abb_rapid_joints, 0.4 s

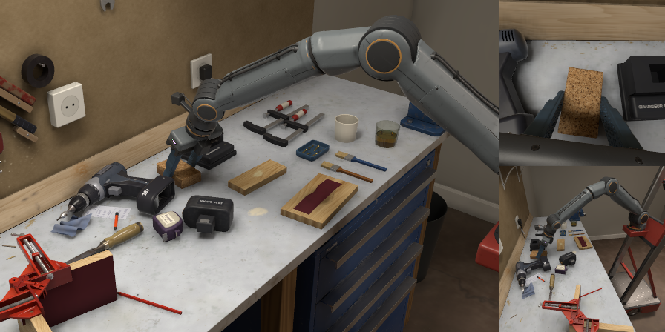R joints -15 48 74 -21 34 -140, 879 162 25, 48 -8 -87, -17 -99 0, 61. Torso joints 593. Camera -139 1197 863, 53 -69 -50, -79 -62 2
MoveAbsJ [-14.8,47.6,73.6,-21.0,33.8,-140.4], vmax, fine, tool0;
g_MoveTo 60.8;
Set_torso [593.5];

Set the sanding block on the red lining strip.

MoveAbsJ [-14.9,45.1,72.2,-19.1,37.5,-142.7], vmax, fine, tool0;
g_MoveTo 51.2;
